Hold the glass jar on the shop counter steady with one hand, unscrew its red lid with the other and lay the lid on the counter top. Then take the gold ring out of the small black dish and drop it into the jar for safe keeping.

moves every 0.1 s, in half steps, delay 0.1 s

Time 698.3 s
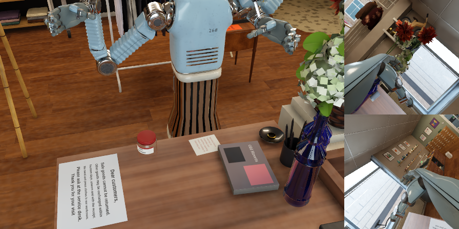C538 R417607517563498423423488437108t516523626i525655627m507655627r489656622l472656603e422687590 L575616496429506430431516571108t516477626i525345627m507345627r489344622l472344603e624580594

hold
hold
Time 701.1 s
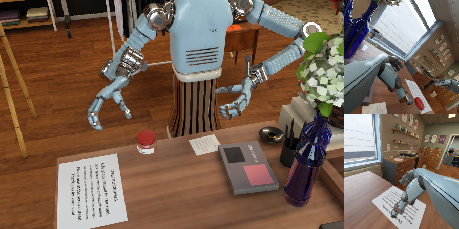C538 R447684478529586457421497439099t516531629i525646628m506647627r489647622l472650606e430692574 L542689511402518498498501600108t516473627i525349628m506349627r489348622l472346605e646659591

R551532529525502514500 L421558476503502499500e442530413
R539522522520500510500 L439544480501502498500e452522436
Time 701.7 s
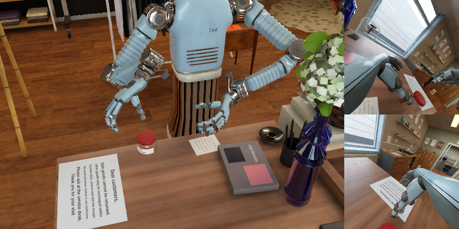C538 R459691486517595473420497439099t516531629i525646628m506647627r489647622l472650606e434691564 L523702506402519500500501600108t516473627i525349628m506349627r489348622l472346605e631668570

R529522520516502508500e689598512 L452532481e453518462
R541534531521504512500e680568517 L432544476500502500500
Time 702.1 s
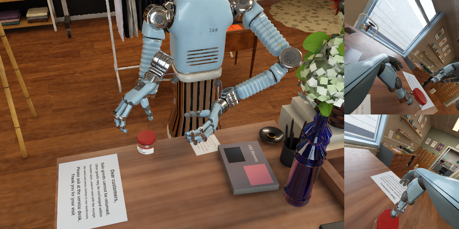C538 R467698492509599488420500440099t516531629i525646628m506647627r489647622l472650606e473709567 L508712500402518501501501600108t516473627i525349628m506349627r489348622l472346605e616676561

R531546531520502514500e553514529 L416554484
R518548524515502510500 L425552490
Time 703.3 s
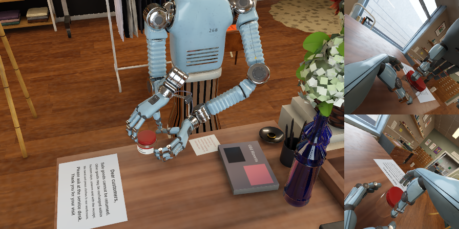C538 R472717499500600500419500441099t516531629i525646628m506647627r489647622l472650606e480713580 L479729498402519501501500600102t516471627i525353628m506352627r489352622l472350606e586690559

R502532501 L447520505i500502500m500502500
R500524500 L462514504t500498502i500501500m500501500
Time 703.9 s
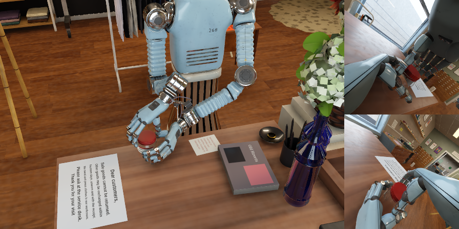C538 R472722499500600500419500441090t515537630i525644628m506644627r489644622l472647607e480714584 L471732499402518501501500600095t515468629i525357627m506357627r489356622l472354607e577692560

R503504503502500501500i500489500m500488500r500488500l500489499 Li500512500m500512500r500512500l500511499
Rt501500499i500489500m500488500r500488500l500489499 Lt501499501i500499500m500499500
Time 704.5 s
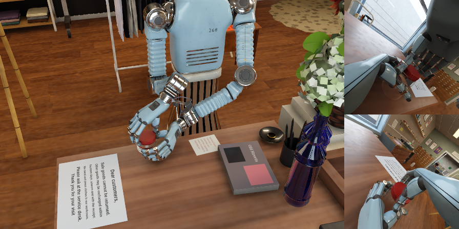C538 R473722499500600500419500441075t516544628i525635628m506637627r489631622l472634606e480714584 L470732499402519501501500600081t516463628i525366628m506364627r489364622l472365606e576692560

Rt500516500i499486500m500490500r500496500l500498500 L501500498t501485501i499511500m500507500l500501500
Rt500514500i499485500m500489500 L501502498
Rr500495500 L501504498r500505501
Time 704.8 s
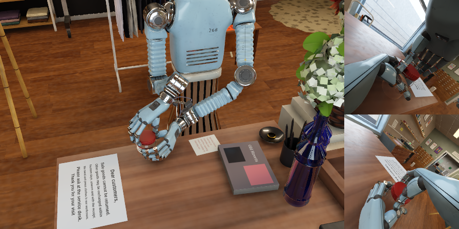C538 R473722499500600500419500441073t516547628i525635628m506637627r489631622l472633606e480714583 L470732499402519501501500600081t516462628i525366628m506364627r489364622l472365606e576692560

hold
hold
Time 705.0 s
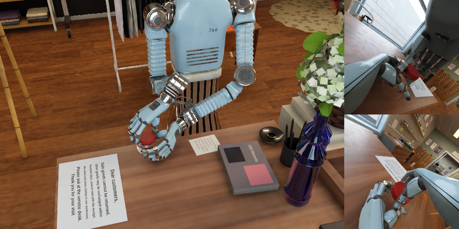C538 R473722499500600500419500441073t516547628i525635628m506637627r489630622l472632606e480714583 L470732500402519501501500600081t516463628i525366628m506364627r489364622l472366606e576692560

R500504500500494500500
R500506500500488500500
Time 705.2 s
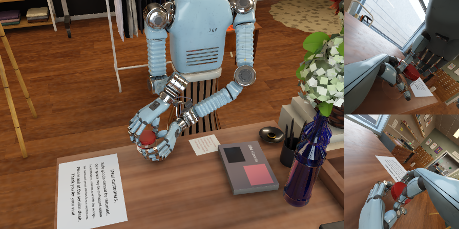C538 R473722499500600500420500440073t516546628i525635628m506637627r488630622l472632606e480714584 L470732499402519501501500600081t516462628i525366628m506364627r489364622l472366606e576692560

R499506502500478500500
R499506502500470500500e454500529
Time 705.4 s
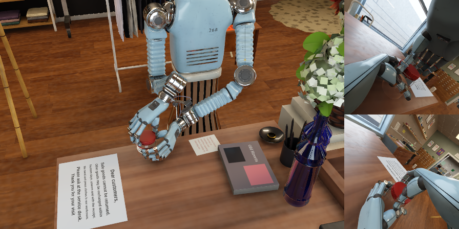C538 R473722499500600500423500436073t517546628i525635628m506637627r488630622l472632606e479714585 L470732499402519500500500600081t516462628i525366628m506364627r489364622l472366606e576693560

R499506502499464502500e434496530
R501506503500460500500t496514500r501498500
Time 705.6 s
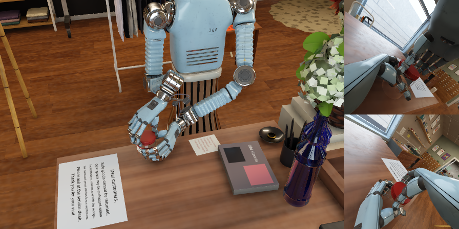C538 R472722499500600500430500428073t519546628i524635628m505636627r488629622l472632606e475714587 L470732499402519499500501600081t516462628i525366628m506364627r489364622l472366606e575693561

R501506503500460500500
R502506501500458500500
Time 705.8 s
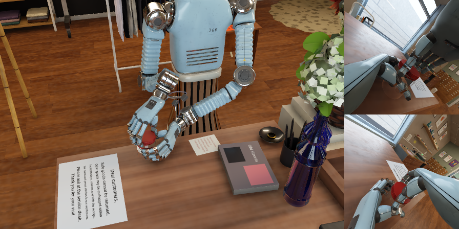C538 R472722500500600501440501420072t519547629i524635628m505636627r488629622l472632606e469713590 L470732499402519499499501600081t516462628i525366627m507364627r489364622l472366606e575693561

R500506500500458500500e434484537
R499506502498458499500
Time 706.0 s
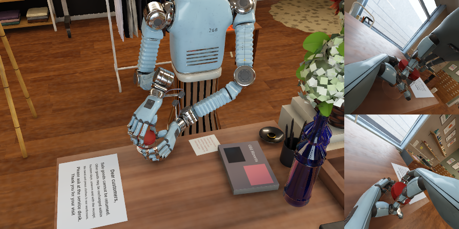C538 R472722500500600501456501410072t516546628i525635628m505636627r488630622l472632606e460711594 L470732499402519499499501600081t516462628i525366627m506364627r489364622l472366606e575693561

R499506502497456501500t497514500m501490500r501496500
R500506500499452502500
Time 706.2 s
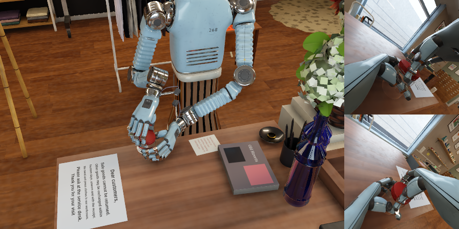C538 R472722500500600501467501406072t515546628i525635628m506636627r488630622l472632606e456710596 L470732499402519500500501600081t516462628i525366628m507364627r489364622l472366606e575693561

R498508499500444500500
R496508499498436499500
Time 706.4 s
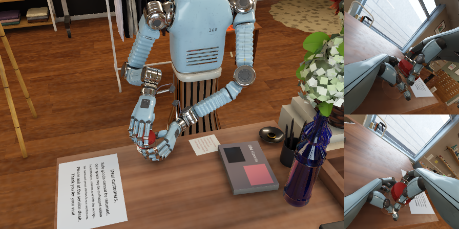C538 R472722500500600501485501401072t514546628i525634627m506636627r489630622l472632606e448707598 L470732499402519500500501600081t516462628i525366628m507364627r489364622l472366606e576693560

R496506500498432499500
R498506499498432499500t501515500i499488501
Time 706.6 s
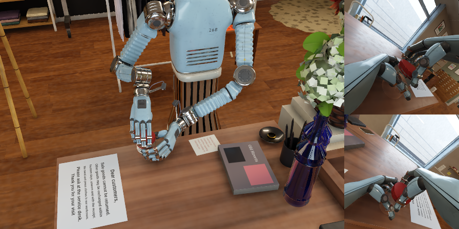C538 R472722500500600501510501400072t513546628i525634627m506636627r489630622l472632606e437701600 L470732499402519500500501600081t516462628i525366628m507364627r489364622l472366606e576692560

R498506499498432499500
R498506499498432499500
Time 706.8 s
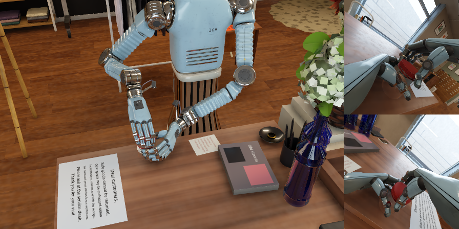C538 R471722500499600501541501409073t514546628i525634628m506636627r489630622l472632606e420685599 L470732499402519500501501600081t516462628i525366628m507364627r489364622l472366606e576692560

R497506497499434497500
R497506497499434497500e462432449
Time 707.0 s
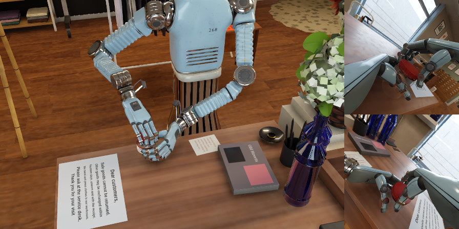C538 R471722500499600501558501418073t514545628i525634628m506636627r489630622l472632606e416680597 L470732499402519500501501600081t516462628i525366628m507364627r489364622l472366606e576692560

R498504495498434499500
R498504495498434499500t502515500
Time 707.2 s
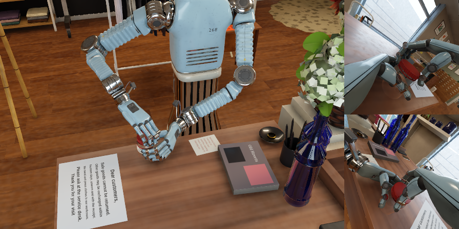C538 R470722500499600501580501440073t514545628i525634628m506636627r489629622l472632606e411670588 L470732499402519500501501600081t516462628i525366628m507364627r489364622l472366606e576692560

R498504493499434497500
R500504494499432497500
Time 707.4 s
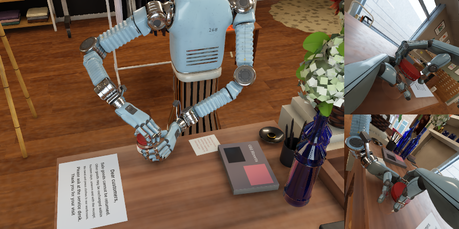C538 R470722500499600501592501461073t516545628i525634628m506636627r489629622l472632606e412670580 L470732499402519500501501600081t516462628i525365628m507364627r489363622l472366606e576692560

R502502494499432497500
R502502494501434498500r500498500
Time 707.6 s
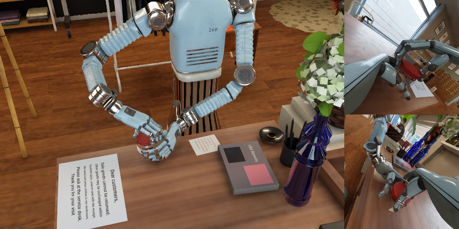C538 R470722499499600500599501486073t516545628i525634628m506636627r489629622l472632606e415671571 L470732499402519500501500600081t516462628i525365628m507364627r489363622l472366606e576692560

R504502495501442498500
R503502497499454497500
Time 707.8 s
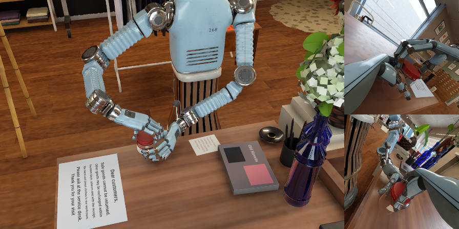C538 R470722499499600501600501503073t516545628i525634628m506636627r489629622l472632606e417671567 L470732499402519500501500600081t516462628i525365628m507364627r489364622l472366606e576692560

R505502498499474497500
R504502500
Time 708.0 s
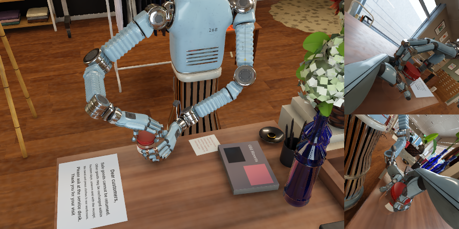C538 R470722499499600500598500517073t516545628i525634628m506636627r489629622l472632606e420671560 L470732499402519501501500600081t517462628i525365628m507364627r489364622l472366606e576692560

hold
hold
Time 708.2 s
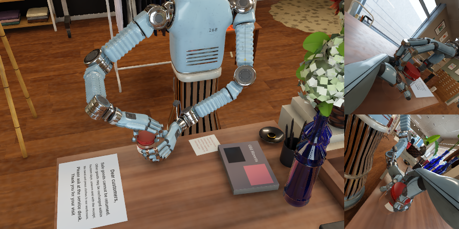C538 R470722499499600500598501518075t516544628i525634628m506636628r489629622l472632606e421671559 L470732499402519501501500600081t517462628i525365628m507364627r489364622l472366606e576692560

Rt499512501i499491501m500493500
Rt500504500i500497500m500498500r500499500
Rt500499500i500501500m500501500r500501500l500501500
Rt500497499i500503500m500503500r500504500l500504500
Rt500496500i500505500m500505500r500506500l500505500
Rt500489501i500512500m500512500r500514499l500517499
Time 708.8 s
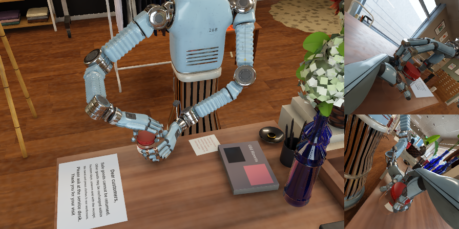C538 R470722499500600500598500518079t516541628i525636628m506638628r489632622l472635606e421671559 L470732499402519501501500600081t517462628i525365628m507364627r489364622l472366606e576692560

Rt499483498m500509500r500513499l501512501
Rt500487496r500511500l501508500
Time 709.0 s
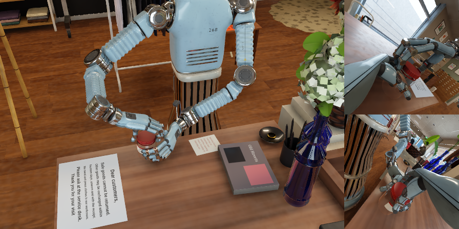C538 R470722499500600500598500519092t516536629i525644628m506645628r489640622l472646606e421672559 L470732499402519501501500600081t517462628i525365628m507364627r489364622l472366606e576692560

R502498501500502500500t500495497l501500501
R502494501500514500500t500503500l500502500
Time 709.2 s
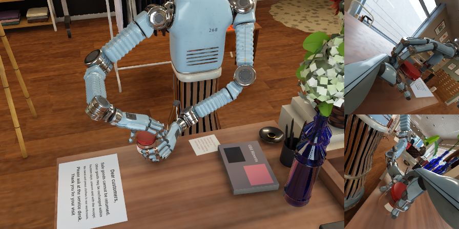C538 R470722499500600500598500519105t516526625i525647628m506648628r489647622l473649607e421672559 L470732499402519501501500600081t517462628i525365628m507364627r489364622l472366606e576692560

R503490503500532500500r500501500
R503492503500558500500 L499502502
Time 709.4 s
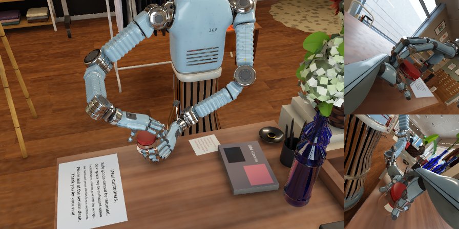C538 R471721499500600500599500511102t516529628i525648628m506648628r489648622l473651606e418671563 L470732499402519501501500600081t517462628i525365628m507364627r489364622l472366606e576692560

R501498503500578500500
R501500503499586502500t500500499
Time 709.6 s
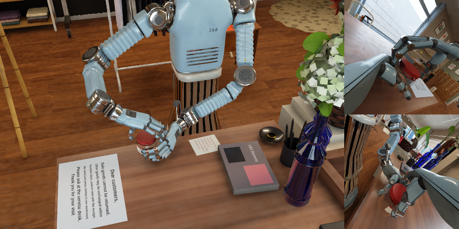C538 R471721499500600501600500493101t516530627i525648628m506648628r489648622l472651606e416671568 L470732499402519501501500600081t517462628i525365628m507364627r489364622l472366606e576692560

R501500503497588501500t500501500
R504498501498582499500
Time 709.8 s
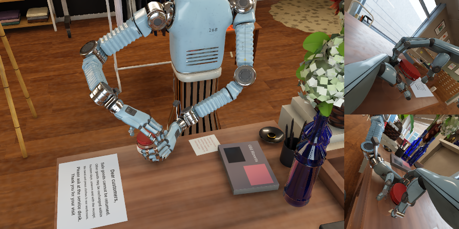C538 R471721499498600501589502454101t516530626i525648628m506648628r489648622l472651607e410668584 L470732499402519501501500600081t517462628i525365628m507364627r489364622l472366606e576692560

R506498502499574497500e498510559
R507498503498572499500
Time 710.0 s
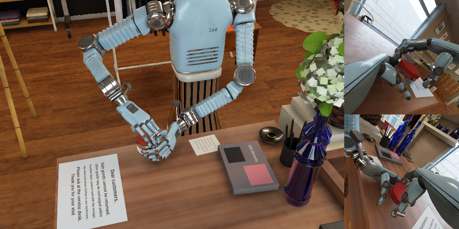C538 R471721500499600502575502434100t516531626i525648628m506648628r489648622l472651607e409666588 L470732499402519501501500600081t517462628i525365628m507364627r489364622l472366606e576692560

R504498500496576500500i499500499e561606552
R502498494497582501500
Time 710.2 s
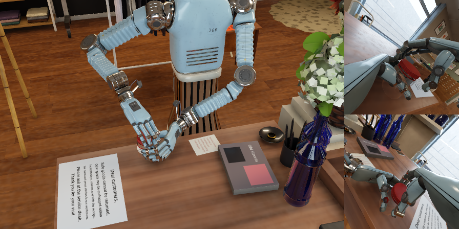C538 R472721500500600502555502416100t516531626i525647628m506648628r489648622l472651607e412672594 L470732499402519501501500600081t517462628i525365628m507364627r489364622l472366606e576692560

R500498494497586501500
R502498494499588502500
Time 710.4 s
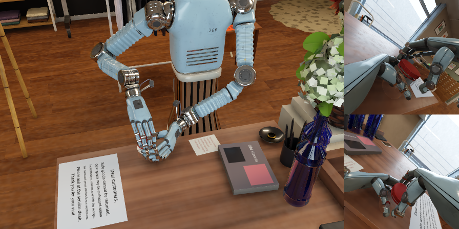C538 R472721500500600501527501404100t516531626i525647627m506648628r489648622l472651607e421686598 L470732499402519501501500600081t517462628i525365628m507364627r489364622l472366606e576692560

R503498497499588502500 Lt499486501i500513501r501505500
R501498496499588502500
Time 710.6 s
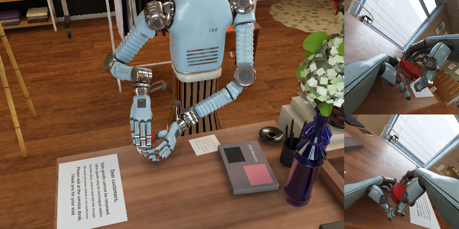C538 R472721499500600500494500400100t516531626i524647627m506648628r489648622l472651607e434699597 L470732499402519501501500600081t517462628i525365628m507364627r489364622l472366606e576692560

R503500497501588503500
R505502498502582501500
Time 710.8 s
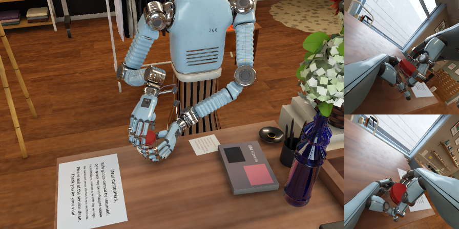C538 R472721499501600499461500408100t516531626i524647627m506648628r489648622l472651607e448707592 L470732499402519501501500600081t516462628i525366628m507364627r489363622l472366606e576692560

R505502498502568501500
R503500499501548503500
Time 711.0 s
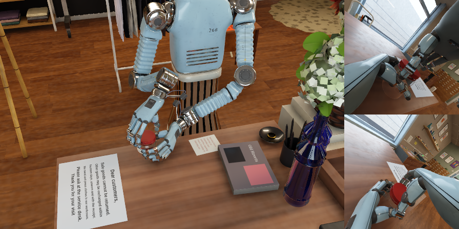C538 R472721499501600499429500429100t516531626i524647627m506648628r489648622l472651607e466712582 L470732499402519501501500600081t516462628i526366628m507364627r489363622l472366606e576692560

R503500499501522503500t501500500
R504502500502506501500
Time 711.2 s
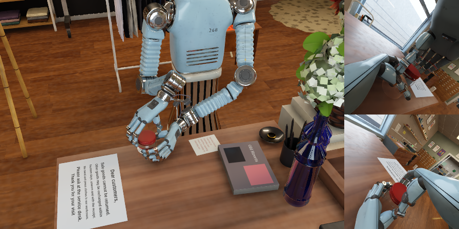C538 R472721499500600499420500440100t514531626i524647627m506648628r489648622l472651607e469712579 L471732499402519501501500600081t516462628i526366628m507364627r489363622l472366606e576692560

Rt503500500
Rt502502503i500489501m500490500r500489500l500490500
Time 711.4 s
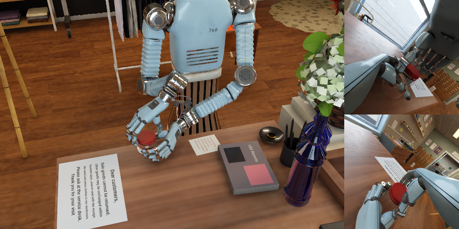C538 R472721499500600500419500441100t514531626i524647627m506648628r489648622l472651607e470712579 L471732499402519501501500600081t516462628i526366628m507364627r489363622l472366606e576692560

Rt502509502i500487500m500489499r500488500l500488500
Rt502511500i500488500m500489499r500488500l500490498
